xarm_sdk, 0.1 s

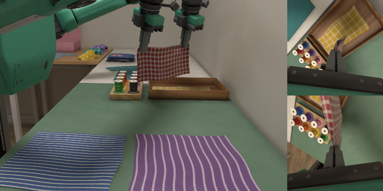R 513 60 209, -19 22 -96, 69 -66 -29, 3. L 649 205 209, -13 28 -95, 70 -66 -29, 3. Base. Camera 664 -848 321, -15 94 -29, 99 16 1
right.set_servo_cartesian([513.2, 60.4, 209.3, -163.4, -1.4, 45.9])
right.set_gripper_position(21)
left.set_servo_cartesian([648.8, 205.5, 208.5, -163.3, -6.4, 44.7])
left.set_gripper_position(20)
base.move(0.0, 0.0, 0.0)

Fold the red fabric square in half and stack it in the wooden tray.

right.set_servo_cartesian([519.5, 89.9, 207.3, -161.9, -1.8, 41.8])
right.set_gripper_position(33)
left.set_servo_cartesian([664.8, 225.3, 206.3, -161.6, -7.4, 40.5])
left.set_gripper_position(38)
